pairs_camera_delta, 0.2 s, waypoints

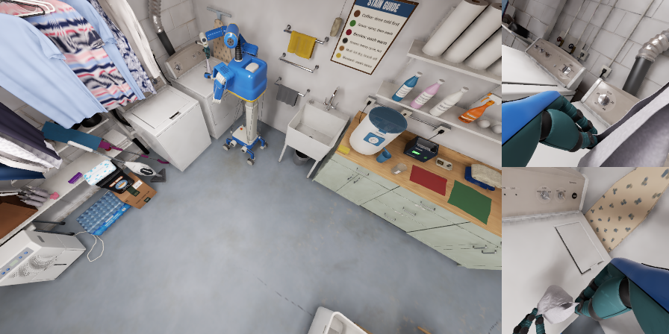R -516 -1302 1987, -10 74 67, 25 -63 74, 0, tips 12 40 125, 18 48 125, 5 47 125. L -559 -1182 2111, -30 -68 67, 95 -26 16, 0, tips 15 -40 125, 22 -50 126, 3 -46 125. Base. Camera 2350, 1 -48 -88

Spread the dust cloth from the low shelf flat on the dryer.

R: position x=+8 y=+3 z=+5 rotation rx=+1.1 ry=-4.8 rz=-4.2 thumb thumb_x=+5 thumb_y=+23 thumb_z=-8 index index_x=+1 index_y=-13 index_z=-6 middle middle_x=+0 middle_y=-5 middle_z=-3 | L: position x=+1 y=+8 z=-11 rotation rx=-5.4 ry=+0.9 rz=+4.0 thumb thumb_x=+3 thumb_y=-24 thumb_z=-10 index index_x=-3 index_y=+15 index_z=-7 middle middle_x=+1 middle_y=+6 middle_z=-3 | base forward=+0 left=+0 turn_left=+0.0
